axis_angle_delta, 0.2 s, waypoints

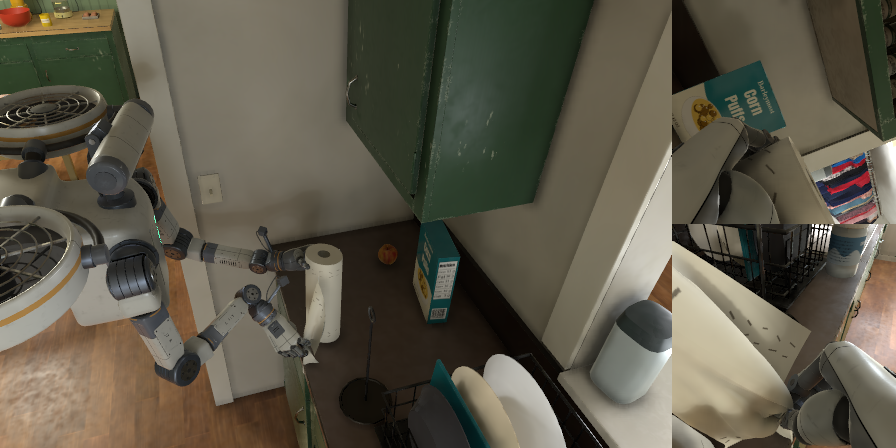R 437 -120 991, 56 11 -82, 16 -99 -2, 0, tips 5 47 122, 21 43 123, -1 60 131, -13 47 122, -27 49 109. L 526 14 1178, 37 -87 33, -93 -37 5, 90, tips 16 8 123, 20 -101 126, 3 -94 127, -13 -94 123, -29 -106 101. Camera 249 -1013 2107, 23 76 -60, 96 -29 1

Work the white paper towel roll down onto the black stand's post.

right position: -0.3 0.0 1.8; rotation: -0.45 -0.85 -0.28 0.9; thumb: 1.3 2.9 -1.4; index: -0.3 -1.4 -0.7; middle: 0.7 -2.2 -1.2; ring: 0.0 0.0 0.0; little: 0.0 0.0 0.0
left position: -0.3 0.1 0.2; rotation: 0.40 -0.89 0.23 0.9; gripper: 7.6; thumb: -0.5 -2.2 0.2; index: 0.2 0.8 0.2; middle: 0.1 1.1 0.0; ring: 0.0 0.3 -0.1
